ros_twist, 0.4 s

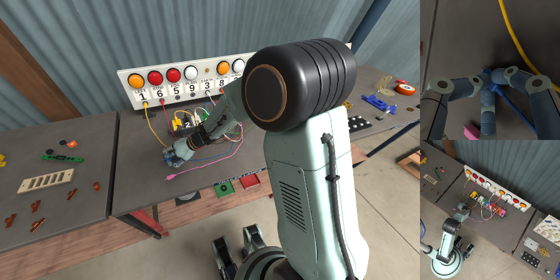R 455 245 15, 23 71 -67, -21 -63 -75, 5, tips 0 -7 143, 12 3 144, -12 4 144. Base. Head -18 50. Camera 54 186 567, 62 -20 -76, -31 -95 0

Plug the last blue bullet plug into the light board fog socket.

twist: {linear: {x: 0.017, y: -0.023, z: 0.124}, angular: {x: -0.13, y: -0.13, z: -0.15}}
gripper: {position: 0.013}
thumb: {thumb_x: 0.000, thumb_y: -0.001, thumb_z: 0.003}
index: {index_x: -0.004, index_y: 0.002, index_z: -0.002}
middle: {middle_x: 0.000, middle_y: 0.000, middle_z: 0.000}
cmd_vel: {linear: {x: 0.000, y: 0.000}, angular: {z: 0.000}}
head: {pan: 0.00, tilt: 0.00}
